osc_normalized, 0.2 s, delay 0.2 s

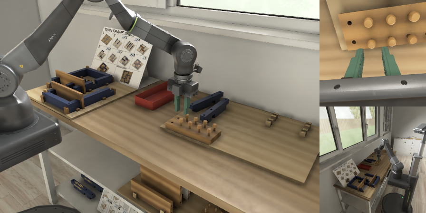R 518 -422 106, 0 1 -100, 0 -100 -1, 30. Base. Camera -293 -989 609, 69 58 -44, 64 -77 0

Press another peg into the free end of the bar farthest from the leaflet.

[0.000, 0.000, 0.000, 0.000, 0.000, 0.000, 0.45, 0.000, 0.000, 0.000]
